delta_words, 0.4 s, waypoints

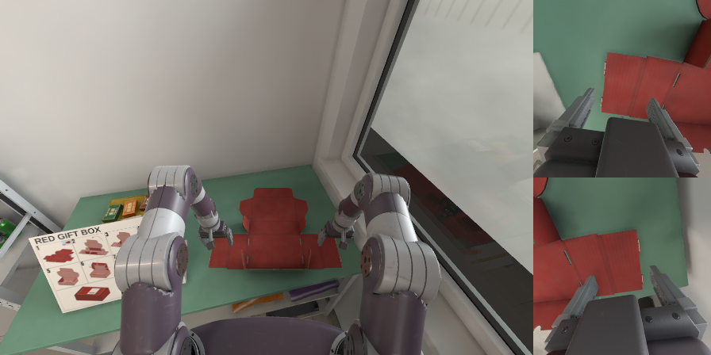R 273 806 445, -5 100 0, 100 5 0, 94. L -201 806 445, 5 100 0, 100 -5 0, 94. Base. Camera 870, 0 69 72, 100 0 0

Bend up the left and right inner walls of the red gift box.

R down 9 tipaway 0 L down 9 near 1 tipaway 0 B500500500
